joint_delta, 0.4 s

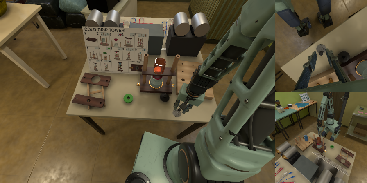R joints -15 18 -12 145 12 17 -2, 306 17 77, 0 0 -100, 8 100 0, 37. Torso joints 315. Base. Camera -16 156 695, 49 16 -86, 32 -95 0

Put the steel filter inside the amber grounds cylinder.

R512517512500510483490463 B500500500
